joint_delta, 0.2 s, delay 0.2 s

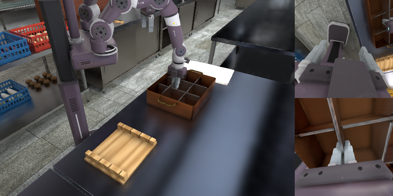R joints 18 40 33 89 0 20 127, 422 -310 62, -2 1 -100, 57 -82 -1, 10. L joints -41 24 -11 112 0 55 41, 345 -60 336, 0 0 -100, 0 -100 0, 94. Torso joints 772. Base. Camera -114 -1187 685, 31 76 -57, 93 -38 1

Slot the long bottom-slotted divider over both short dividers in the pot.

R499526506483501484500490 L500500500501500500500500 B500500500
